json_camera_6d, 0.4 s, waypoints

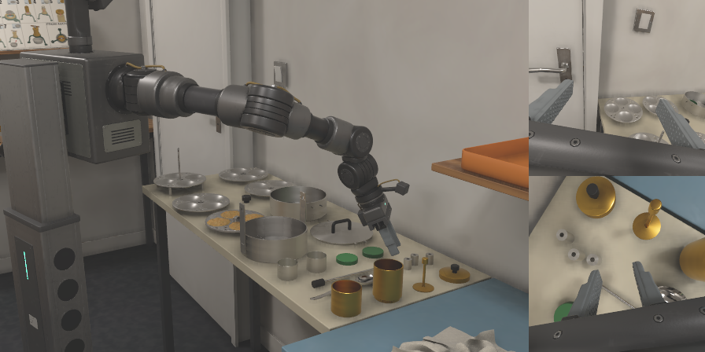R 316 171 1492, 45 89 13, -26 27 -93, 42. L -428 -265 2245, 97 -1 24, 22 37 -90, 110. Base. Camera 1455, -1 -96 -28
{"right": {"position": [0.316, 0.171, 1.492], "rotation": [0.855, -0.379, -0.353, -0.263, 0.269, -0.927], "gripper": 0.042}, "left": {"position": [-0.428, -0.265, 2.245], "rotation": [0.079, -0.930, -0.358, 0.223, 0.366, -0.903], "gripper": 0.110}, "base": [0.000, 0.000, 0.000]}

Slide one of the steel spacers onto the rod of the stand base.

{"right": {"position": [0.341, 0.197, 1.528], "rotation": [0.883, -0.465, -0.070, 0.070, 0.278, -0.958], "gripper": 0.042}, "left": {"position": [-0.428, -0.265, 2.246], "rotation": [0.079, -0.930, -0.358, 0.223, 0.366, -0.903], "gripper": 0.110}, "base": [0.000, 0.000, 0.000]}
